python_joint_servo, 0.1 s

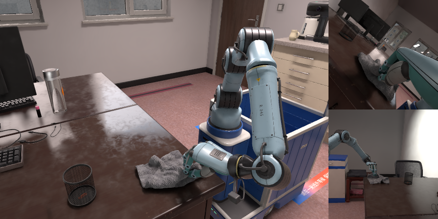R joints -52 25 29 76 -54 102 133, 756 330 50, 13 -56 -82, 34 -75 57, 0, tips 17 45 149, 29 58 149, 7 59 149, -12 51 67, -26 49 61. Camera 1109 771 558, -46 -77 -45, -86 51 0
arm.servo_j([-0.915, 0.433, 0.504, 1.318, -0.942, 1.780, 2.325])
arm.gripper.move(0.000)
arm.move_thumb(0.017, 0.045, 0.149)
arm.move_index(0.029, 0.058, 0.149)
arm.move_middle(0.007, 0.059, 0.149)
arm.move_ring(-0.012, 0.051, 0.067)
arm.move_little(-0.026, 0.049, 0.061)

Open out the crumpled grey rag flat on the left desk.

arm.servo_j([-0.922, 0.447, 0.498, 1.302, -0.938, 1.789, 2.322])
arm.move_thumb(0.019, 0.064, 0.142)
arm.move_index(0.026, 0.049, 0.145)
arm.move_middle(0.006, 0.051, 0.145)
